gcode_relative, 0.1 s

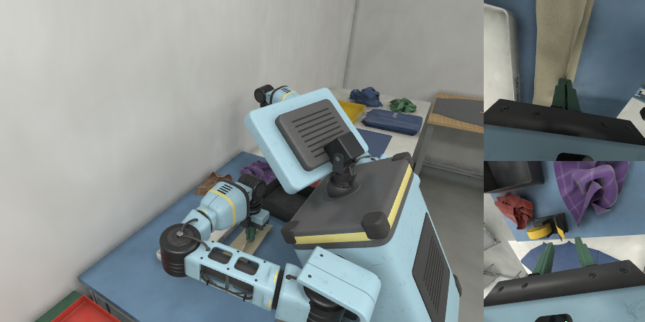R 571 -505 167, -33 0 -94, 94 1 -33, 40. L 392 13 51, 0 1 -100, -100 0 0, 2. Base. Camera -28 707 821, 47 -72 -50, -84 -54 -1

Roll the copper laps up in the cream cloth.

T2 G91 G1 X-2.9 Y-0.1 Z1.2 A0.0 B0.0 C0.0 S3.3
